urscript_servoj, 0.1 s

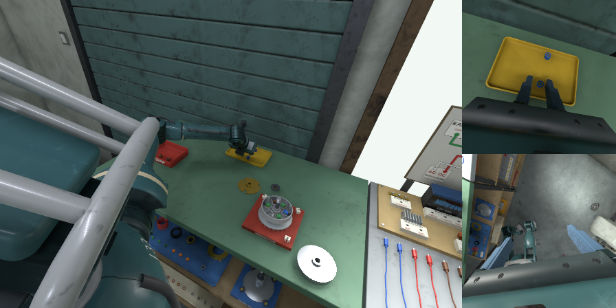R joints -15 133 38 94 -46 101 -151, 384 -317 322, 0 0 -100, 0 -100 0, 110. L joints 64 90 -72 91 53 -62 67, 450 658 46, 39 52 -76, 80 -60 0, 27. Torso joints 334. Base. Camera 202 -155 633, 17 80 -58, 98 -18 4
servoj([-0.2568, 2.3270, 0.6681, 1.6413, -0.8085, 1.7610, -2.6347]) # right
rq_move(0) # right
servoj([1.1214, 1.5652, -1.2570, 1.5931, 0.9225, -1.0746, 1.1618]) # left
rq_move(193) # left
set_torso([0.334])
set_base([0.000, 0.000, 0.0000])

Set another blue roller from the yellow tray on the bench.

servoj([1.1168, 1.5580, -1.2602, 1.5879, 0.9168, -1.0704, 1.1708]) # left
set_base([0.000, 0.000, 0.0003])
